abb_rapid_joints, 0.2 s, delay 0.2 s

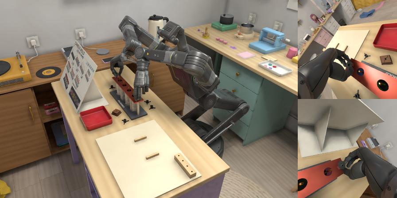R joints 154 26 -106 107 -84 106 -60, 519 -150 129, 0 -1 -100, 64 -77 1, 8, tips 14 36 124, 24 60 126, 6 57 125, -10 41 64, -21 39 58. L joints 159 24 -112 106 101 -102 124, 520 132 130, 1 1 -100, -57 -82 -1, 17, tips 23 -37 122, 24 -73 126, 4 -65 124, -10 -41 58, -22 -41 52. Torso joints 70. Base. Camera 1010 1127 878, -40 -72 -57, -87 48 0
T_ROB_R: MoveAbsJ [154.4,26.3,-105.5,107.0,-84.1,106.0,-59.7], vmax, fine, tool0;
T_ROB_R: g_MoveTo 7.6;
T_ROB_R: Set_thumb [14.0,36.0,123.7];
T_ROB_R: Set_index [24.0,60.2,125.8];
T_ROB_R: Set_middle [5.9,57.1,125.2];
T_ROB_R: Set_ring [-9.7,40.8,64.5];
T_ROB_R: Set_little [-21.3,39.3,58.4];
T_ROB_L: MoveAbsJ [158.9,24.5,-112.0,105.8,100.6,-102.4,124.1], vmax, fine, tool0;
T_ROB_L: g_MoveTo 17.3;
T_ROB_L: Set_thumb [23.1,-36.7,121.6];
T_ROB_L: Set_index [23.9,-73.3,125.5];
T_ROB_L: Set_middle [4.1,-64.8,124.2];
T_ROB_L: Set_ring [-9.6,-41.0,57.6];
T_ROB_L: Set_little [-21.5,-41.1,52.4];
Set_torso [69.6];
Set_base [0.0,0.0,0.0];

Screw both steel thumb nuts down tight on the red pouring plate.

T_ROB_R: MoveAbsJ [154.6,26.2,-105.4,107.1,-84.0,106.0,-59.6], vmax, fine, tool0;
T_ROB_R: g_MoveTo 5.6;
T_ROB_R: Set_thumb [14.7,36.9,124.0];
T_ROB_R: Set_index [23.8,57.3,124.9];
T_ROB_R: Set_middle [5.8,57.2,125.2];
T_ROB_R: Set_ring [-9.8,40.7,63.8];
T_ROB_R: Set_little [-21.0,39.3,58.5];
T_ROB_L: MoveAbsJ [158.5,23.6,-111.9,104.6,101.7,-104.1,126.9], vmax, fine, tool0;
T_ROB_L: g_MoveTo 2.3;
T_ROB_L: Set_thumb [13.6,-53.9,114.7];
T_ROB_L: Set_index [21.9,-52.2,120.5];
T_ROB_L: Set_middle [5.3,-56.2,120.3];
T_ROB_L: Set_ring [-10.6,-41.9,55.8];
T_ROB_L: Set_little [-21.4,-41.4,51.2];
Set_base [0.2,0.0,-0.1];
